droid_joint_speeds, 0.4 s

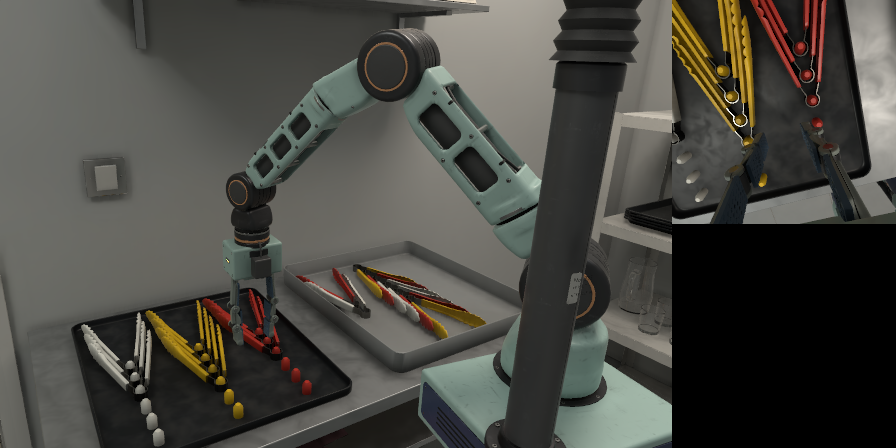R joints -43 38 -7 96 5 45 25, 444 325 102, 2 0 -100, 16 -99 0, 50. Torso joints 424. Base. Camera -447 525 614, 88 -36 -31, -37 -93 3

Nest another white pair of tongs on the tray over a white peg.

[0.45, -0.06, 0.01, 0.11, 0.01, -0.04, -0.48, 0.64, 0.000, 0.000, 0.000, 0.000]
